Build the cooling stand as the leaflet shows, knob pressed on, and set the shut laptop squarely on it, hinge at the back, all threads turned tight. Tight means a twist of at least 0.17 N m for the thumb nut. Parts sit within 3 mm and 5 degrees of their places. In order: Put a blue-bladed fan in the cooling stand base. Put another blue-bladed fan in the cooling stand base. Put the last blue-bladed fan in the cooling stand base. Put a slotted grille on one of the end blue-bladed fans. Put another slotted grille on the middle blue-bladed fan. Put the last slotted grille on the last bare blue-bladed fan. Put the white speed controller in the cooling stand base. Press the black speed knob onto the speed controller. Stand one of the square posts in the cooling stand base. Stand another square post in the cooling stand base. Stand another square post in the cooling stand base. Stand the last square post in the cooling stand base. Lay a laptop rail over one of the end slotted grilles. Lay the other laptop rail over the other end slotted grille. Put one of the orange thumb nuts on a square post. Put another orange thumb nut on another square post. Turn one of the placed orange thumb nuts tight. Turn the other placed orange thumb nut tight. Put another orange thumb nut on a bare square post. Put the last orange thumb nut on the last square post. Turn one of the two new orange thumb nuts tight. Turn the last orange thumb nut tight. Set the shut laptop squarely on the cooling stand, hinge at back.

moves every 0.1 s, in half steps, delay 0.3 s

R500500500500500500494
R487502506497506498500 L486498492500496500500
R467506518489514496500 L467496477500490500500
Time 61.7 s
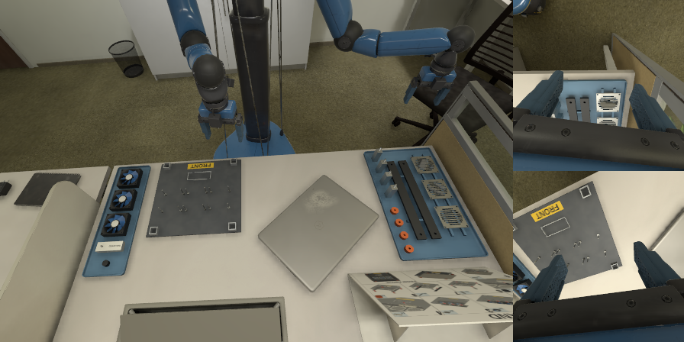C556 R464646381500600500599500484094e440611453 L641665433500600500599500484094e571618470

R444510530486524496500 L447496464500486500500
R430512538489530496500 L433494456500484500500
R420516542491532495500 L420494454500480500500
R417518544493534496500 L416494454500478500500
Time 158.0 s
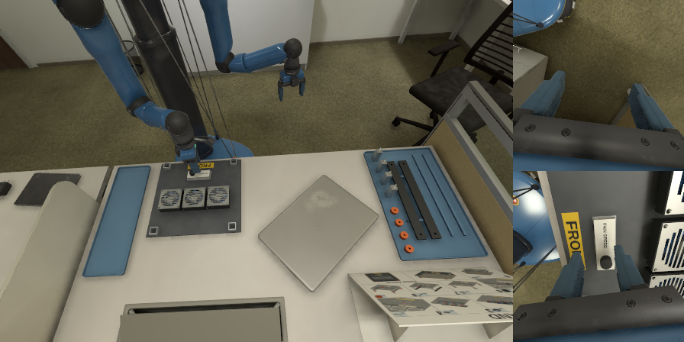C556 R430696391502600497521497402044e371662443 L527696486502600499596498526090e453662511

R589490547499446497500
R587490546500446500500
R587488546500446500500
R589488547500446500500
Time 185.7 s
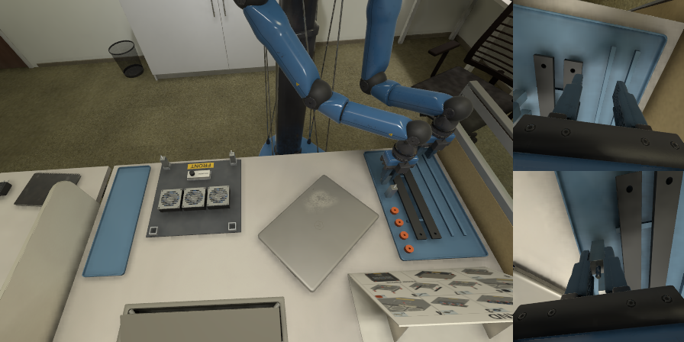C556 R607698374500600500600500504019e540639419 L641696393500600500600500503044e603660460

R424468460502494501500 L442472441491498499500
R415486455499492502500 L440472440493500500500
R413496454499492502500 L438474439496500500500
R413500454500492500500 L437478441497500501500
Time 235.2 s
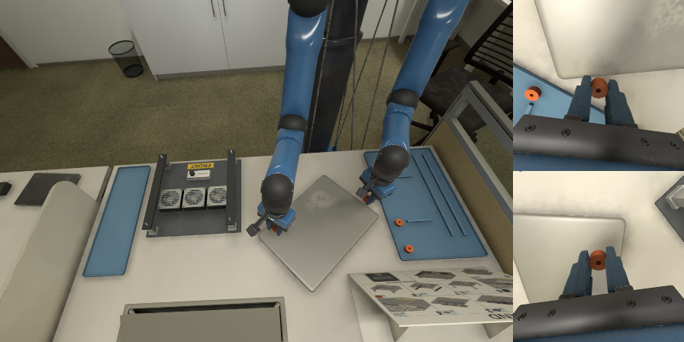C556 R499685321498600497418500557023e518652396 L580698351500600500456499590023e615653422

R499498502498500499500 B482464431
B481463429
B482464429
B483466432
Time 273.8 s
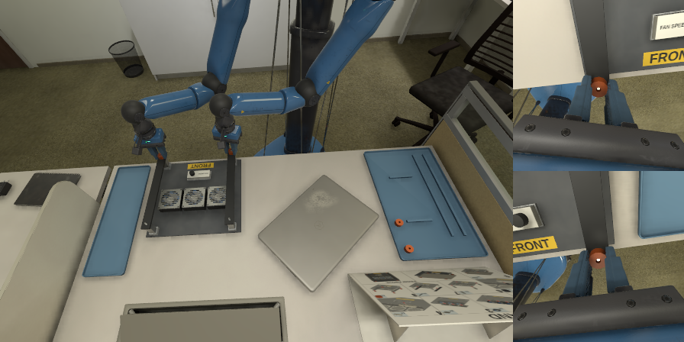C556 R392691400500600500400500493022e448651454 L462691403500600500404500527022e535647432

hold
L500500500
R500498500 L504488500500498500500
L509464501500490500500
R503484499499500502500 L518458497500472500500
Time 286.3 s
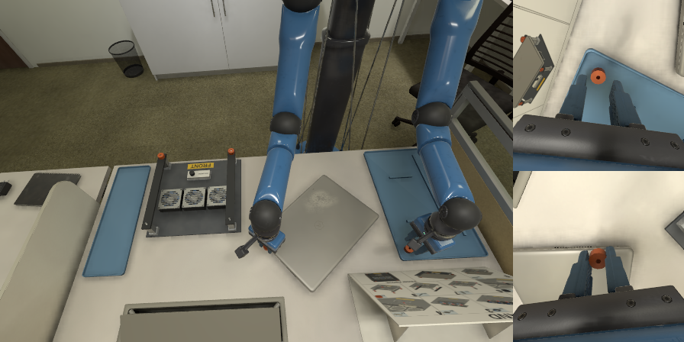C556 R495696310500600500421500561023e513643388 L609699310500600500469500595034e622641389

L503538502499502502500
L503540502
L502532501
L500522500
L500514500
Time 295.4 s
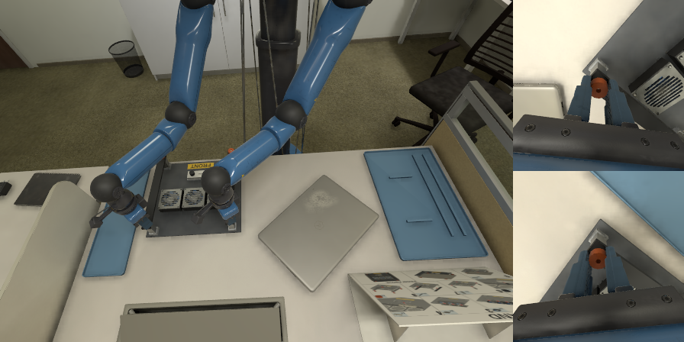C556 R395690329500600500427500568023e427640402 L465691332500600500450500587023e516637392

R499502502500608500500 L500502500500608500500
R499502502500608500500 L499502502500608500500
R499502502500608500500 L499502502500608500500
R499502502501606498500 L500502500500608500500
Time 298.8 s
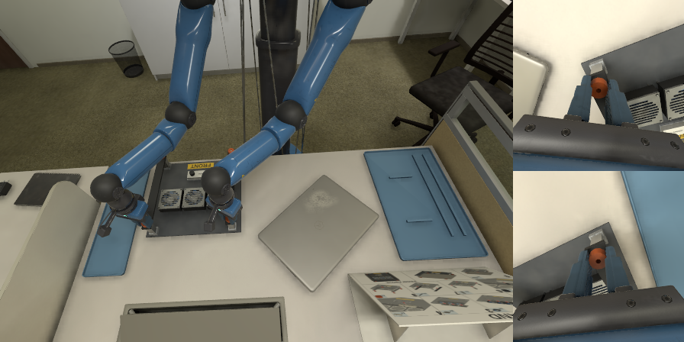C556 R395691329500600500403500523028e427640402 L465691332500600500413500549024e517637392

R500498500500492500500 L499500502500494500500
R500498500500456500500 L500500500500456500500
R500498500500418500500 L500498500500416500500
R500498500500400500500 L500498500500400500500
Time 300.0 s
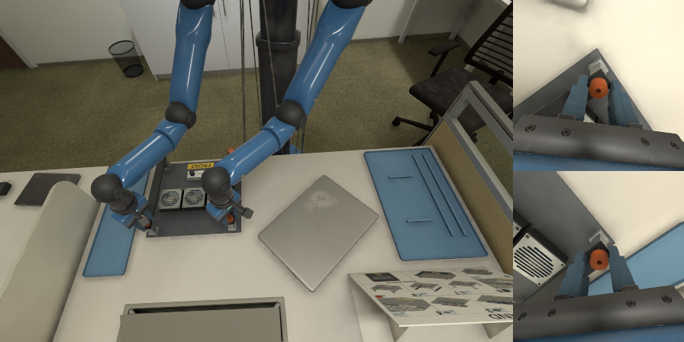C556 R395691329500600500463500407031e427640402 L465691332500600500439500420031e516637392

R500500500500398500500 L499498502500396500500
R500500500500398500500 L500498500500398500500
R499498502500398500500 L502500501500398500500
R499498502500398500500 L502500501500396500500
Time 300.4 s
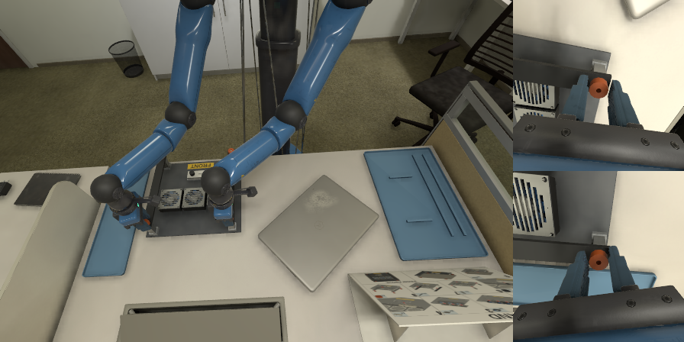C556 R395691329500600501540501408031e427640401 L464691332500600500515500401031e516637392

R500500500500398500500 L500500500500396500500
R502500501500398500500 L500498500500396500500
R502498501500398500500 L500498500500398500500
R500498500500398500500 L500498500500398500500
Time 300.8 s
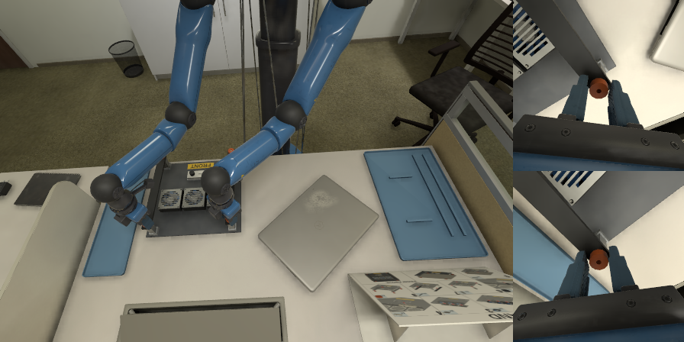C556 R395691329500600500593500464031e427640402 L465691332500600500581500441031e516637392

R500498500500398500500 L500500500500396500500
R500500500500398500500 L500500500500396500500
R500500500500398500500 L500498500499398502500
R500498500500398500500 L500498500499398502500
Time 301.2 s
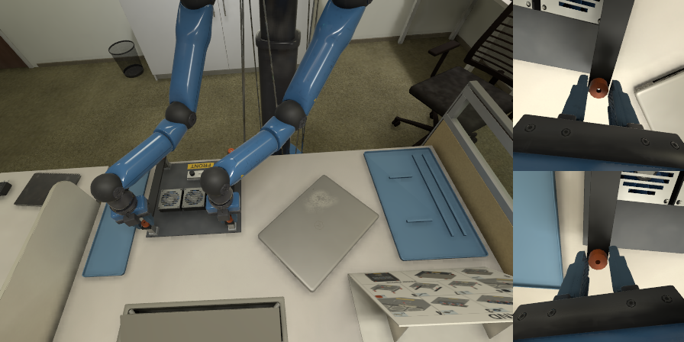C556 R395691329500600500591500540031e427641402 L465691332501600500599499517031e516636392

R500498500500398500500 L502500501500396500500
R500498500500398500500 L501500503500396500500
R500500500500398500500 L499498502500396500500
R502500501500398500500 L500498500500396500500
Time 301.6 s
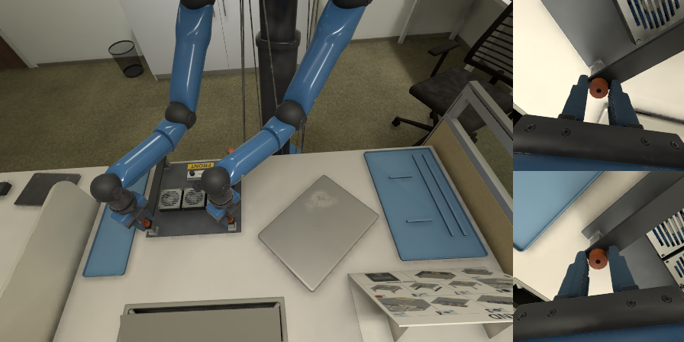C556 R395691329500600500536500593031e427640402 L465691332500600500557500582031e516637392

R502498501500406500500 L500500500500404500500
R500498500500442500500 L500500500500442500500
hold
L500498500500498500500
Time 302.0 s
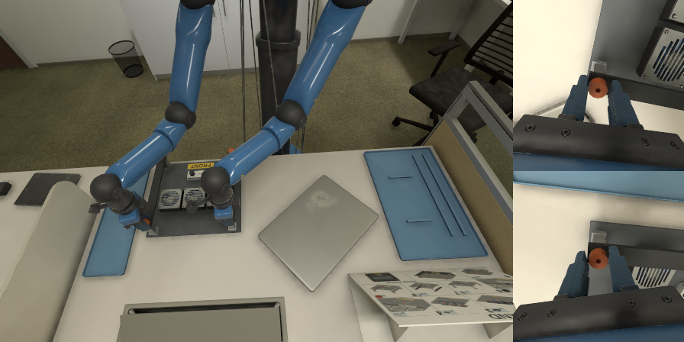C556 R395691329500600500460500592031e427640402 L465690332500600500481500598031e516637392

hold
R499500502500500500469 L500500500499500502469
hold
L502500501500500500500
hold
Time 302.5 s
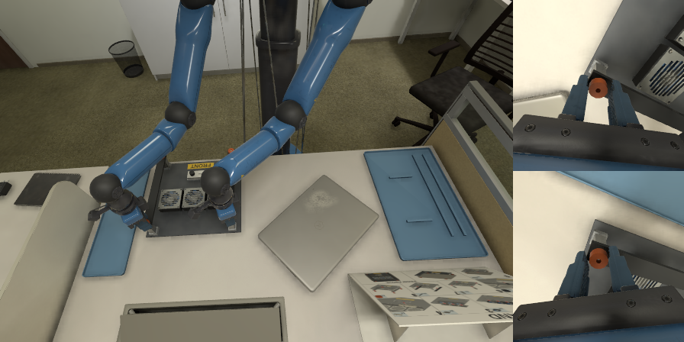C556 R395690329500600500445500584031e427640402 L464690332500600500465500594031e516636392

hold
hold
R502498501500508500500 L499498502500508500500
R502500501500544500500 L499500502500544500500
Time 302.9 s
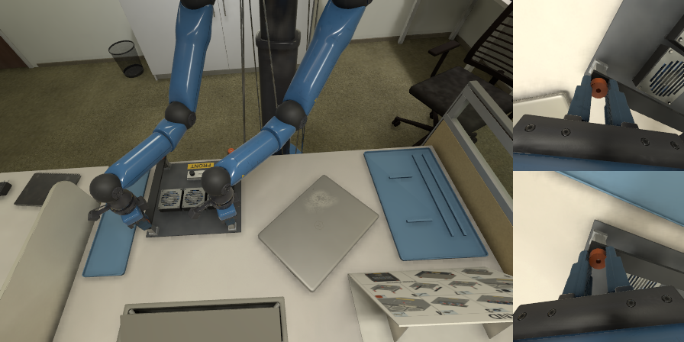C556 R395691329500600500445500584022e427640402 L465691332499600500465500594022e517637392

R502500501500582500500 L502500501500584500500
R500500500500598500500 L502500501500600500500
R500500500500602500500 L500500500500602500500
R500500500500602500500 L500500500501604498500
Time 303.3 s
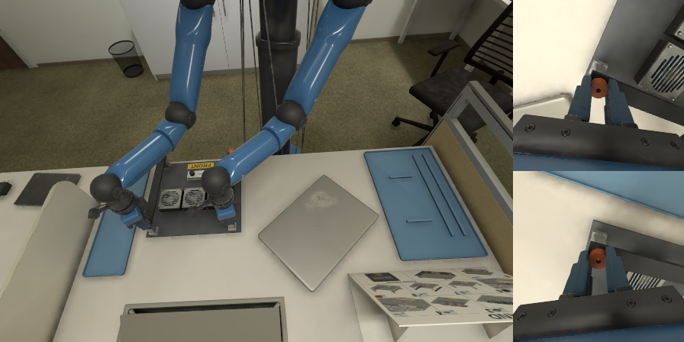C556 R395691329500600500458500591022e427640402 L464691332500600500479500598022e517637392

R500500500500602500500 L500500500500604500500
R500500500500602500500 L500500500500604500500
R500500500500602500500 L500500500500604500500
R500500500500602500500 L500500500500602500500
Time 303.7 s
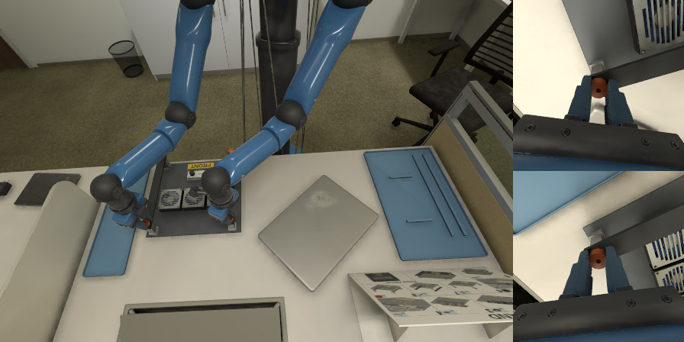C556 R395691329500600500533500594022e427640402 L464691332500600500555500584022e516636392

R499500502500602500500 L500500500500602500500
R499500502500602500500 L500500500500604500500
R499500502502602501500 L500500500500604500500
R502500501502602501500 L500500500500602500500
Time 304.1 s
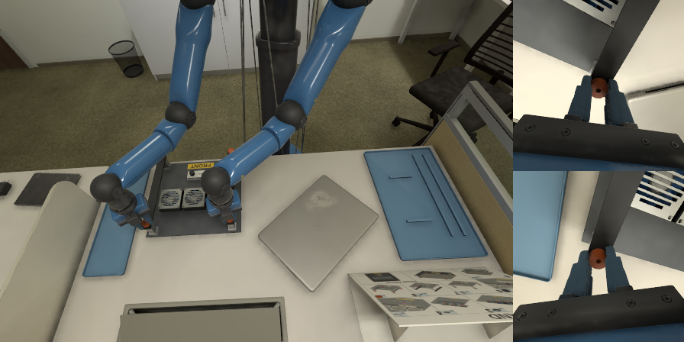C556 R395691329500600500590500543022e427640402 L465691332500600501598500520022e516636392

R501500503502602501500 L500498500499604502500
R501500503500602500500 L500498500499604502500
R501500503500602500500 L500500500500602500500
R499500502501604498500 L497500501500604500500
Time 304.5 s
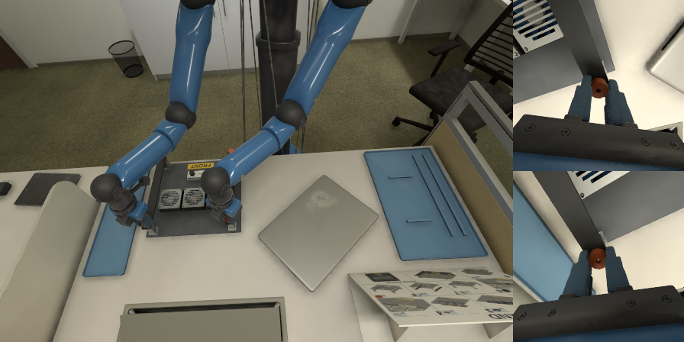C556 R395691329500600500594500466022e427640402 L465691332501600501583500444022e516636392

R499500502501602498500 L499500502499604502500
R501500503503602499500 L499500502499604502500
R502498501503602499500 L499498502500604500500
R502498501501602498500 L499500502500604500500
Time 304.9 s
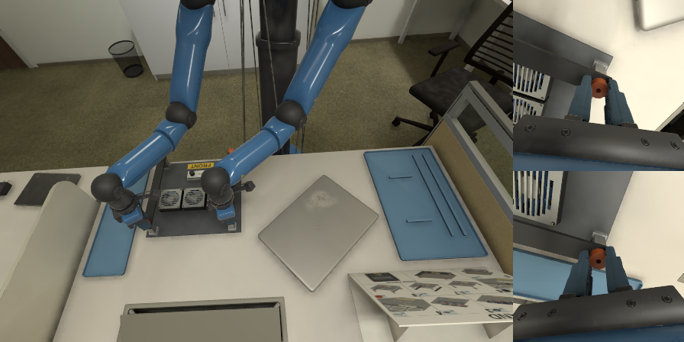C556 R395691329500600499542500409022e427641402 L465691332501600500517500402022e516636392

R501500503500602500500 L499500502502604501500
R501500503500602500500 L499500502502604501500
R502500501501602498500 L499500502502602501500
R502498501501602498500 L499500502502602501500
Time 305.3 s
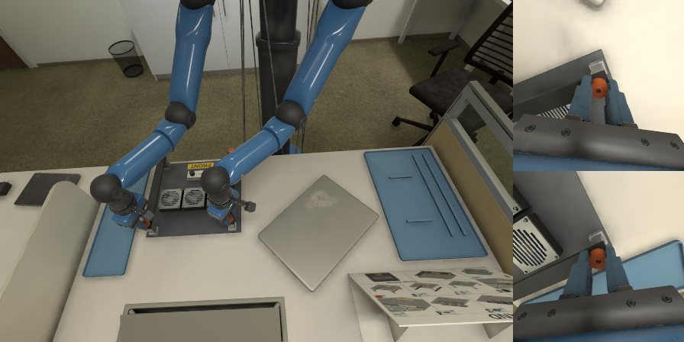C556 R395691329500600500466500406022e427640402 L465691332501600499441500419022e516637393

R502498501501602498500 L499500502502604501500
R502500501501602498500 L501500503502604501500
R502500501501596498500 L501500503501596503500
R502498501500560500500 L501500503502558501500
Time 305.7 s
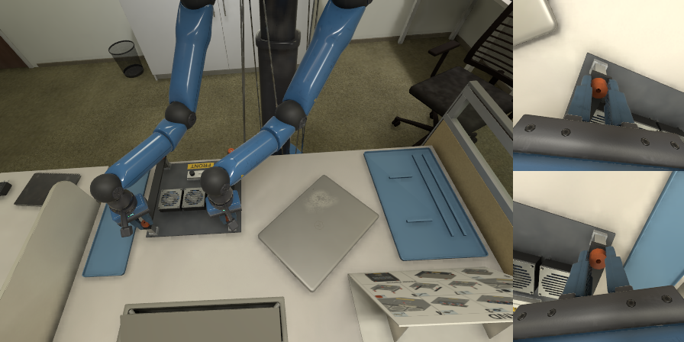C556 R395691329500600500409500458022e427640402 L465691331501600500401500485022e516637392

L499498502500520500500
hold
hold
R502498501501500498510 L502500501502500501510
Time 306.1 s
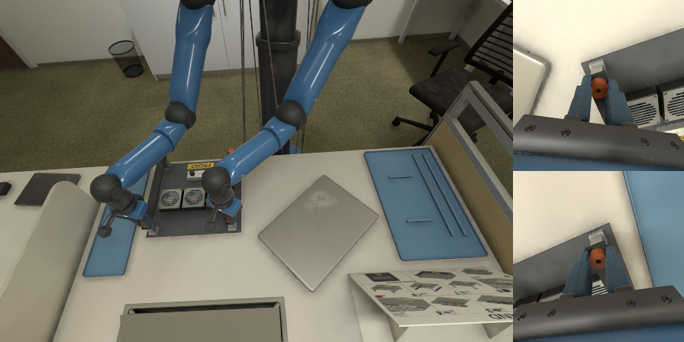C556 R395691329500600500402500521022e427640402 L465691332500600500412500548022e517637392

R502498501501500498509 L502500501502500501509
hold
R502498501498500499500
hold
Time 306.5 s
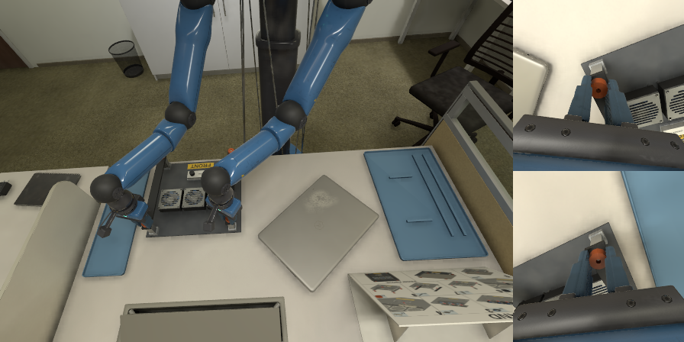C556 R395691329500600501402500522022e427640402 L465691332500600500413500549022e517637393

L499498502
R500500500500494500500 L500498500500492500500
R500500500500456500500 L500498500500456500500
R500500500500416500500 L500500500500418500500
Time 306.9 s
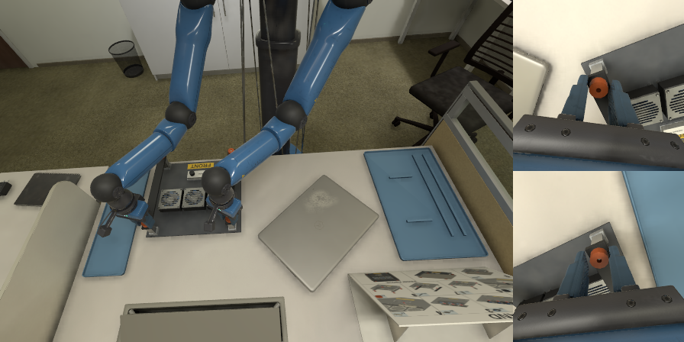C556 R395691329500600500402500522031e427641402 L465691332500600500413500549031e517637392

R499500502500402500500 L500500500500402500500
R499498502500400500500 L500500500500398500500
R500498500500398500500 L500498500500398500500
R500500500500398500500 L500498500500398500500
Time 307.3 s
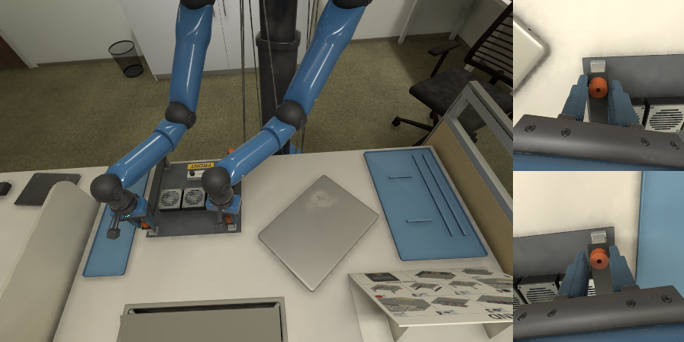C556 R395691329500600500402500479031e427640402 L465691332500600500400500509031e517637392

R500500500500398500500 L500500500500398500500
R500500500500398500500 L500500500500398500500
R500498500500398500500 L502498501500398500500
R500498500500398500500 L502498501500398500500
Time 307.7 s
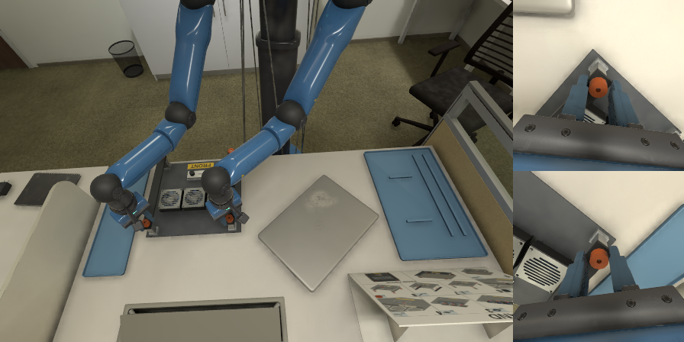C556 R395691329500600500445500416031e427640402 L465691332500600500424500435031e517637392

R500500500500398500500 L500500500500398500500
R500500500500398500500 L499500502500398500500
R502498501500398500500 L499500502500398500500
R502498501500398500500 L500500500500398500500
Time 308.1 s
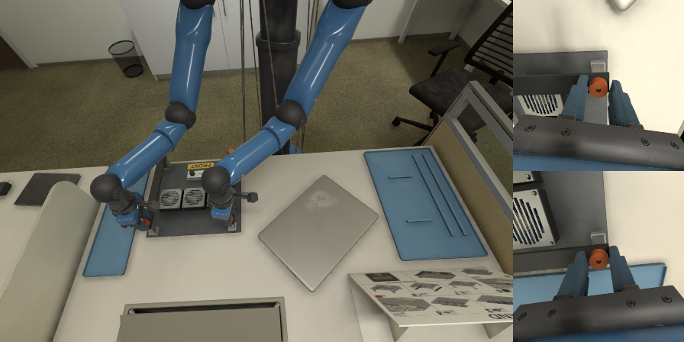C556 R395691329500600500521500402031e427640402 L465691332500600500492500400031e517637393

R500500500500398500500 L500498500500398500500
R500500500500398500500 L502498501502398501500
R499500502500398500500 L502500501502398501500
R499500502500398500500 L500500500500398500500
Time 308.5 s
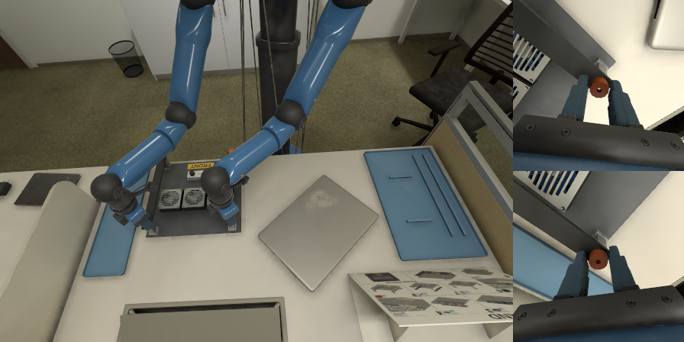C556 R395691329500600500584500446031e427640402 L464691332500600500565499424031e516637392

R500498500500398500500 L500498500500398500500
R500498500500398500500 L500498500500400500500
R502500501500398500500 L500500500500398500500
R502500501500398500500 L500500500500398500500
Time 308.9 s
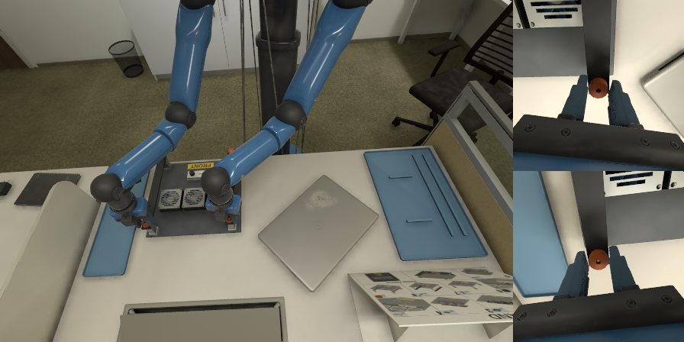C556 R395691329500600500598500521031e427641402 L465691332500600500600500493031e516637392

R500498500500398500500 L500500500500398500500
R500498500500398500500 L500498500500398500500
R500500500500398500500 L499498502500398500500
R500500500500398500500 L499500502500398500500
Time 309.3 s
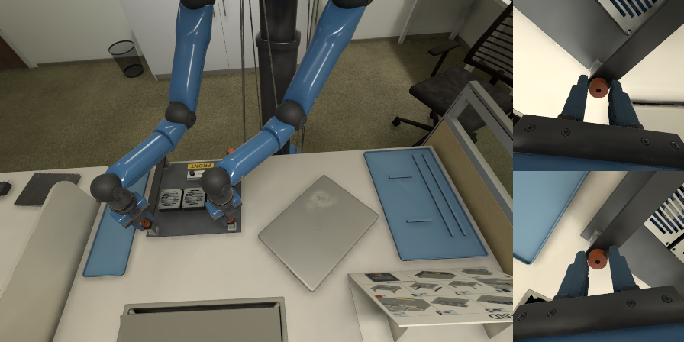C556 R395691329500600500554500584031e427640402 L465691332500600501576500565031e516636392

R500498500500398500500 L500500500500398500500
R500498500498406499500 L500500500500406500500
R500500500498442499500 L502498501500442500500
hold
